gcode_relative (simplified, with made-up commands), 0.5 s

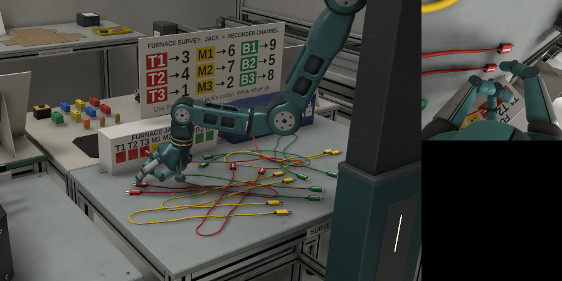R 405 367 23, 47 51 -72, 49 52 69, 37, tips 0 29 106, 22 13 152, -22 13 153. Base. Camera -836 1017 730, 76 -53 -39, -57 -82 3

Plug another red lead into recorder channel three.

G91 G1 X-0.3 Y0.2 Z-13.2
